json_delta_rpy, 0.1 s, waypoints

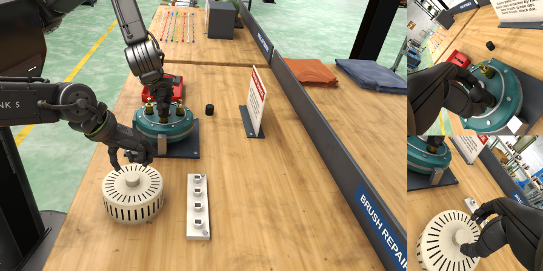R 506 -174 999, 0 0 -100, 82 58 0, 46, tips 12 10 104, 20 68 105, 6 69 105, -9 33 56, -18 32 50. L 506 67 1012, 0 0 -100, -3 -100 0, 24, tips 12 -21 104, 20 -57 105, 5 -57 104, -8 -34 54, -18 -33 48. Base. Camera 732 -655 1435, -12 82 -56, 98 19 7

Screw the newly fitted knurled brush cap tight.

{"right": {"position": {"x": -0.3, "y": 0.1, "z": 0.1}, "rotation": {"roll": 0.8, "pitch": -0.1, "yaw": 0.4}, "thumb": {"thumb_x": 0.1, "thumb_y": 0.0, "thumb_z": 0.0}, "index": {"index_x": 0.0, "index_y": 0.2, "index_z": 0.0}, "middle": {"middle_x": 0.0, "middle_y": 0.1, "middle_z": 0.0}, "ring": {"ring_x": 0.0, "ring_y": -0.1, "ring_z": 0.0}, "little": {"little_x": 0.2, "little_y": 0.0, "little_z": -0.2}}, "left": {"position": {"x": 0.2, "y": 0.2, "z": 0.2}, "rotation": {"roll": 0.0, "pitch": 0.1, "yaw": -0.1}, "grip": 0.11, "thumb": {"thumb_x": 3.0, "thumb_y": -26.0, "thumb_z": -9.0}, "index": {"index_x": -2.0, "index_y": 14.0, "index_z": -4.0}, "middle": {"middle_x": 0.0, "middle_y": 10.0, "middle_z": -3.0}, "ring": {"ring_x": 0.0, "ring_y": 0.0, "ring_z": -2.0}, "little": {"little_x": 1.0, "little_y": 0.0, "little_z": -2.0}}, "base": {"forward": -0.4, "left": 0.0, "turn_left": 0.0}}
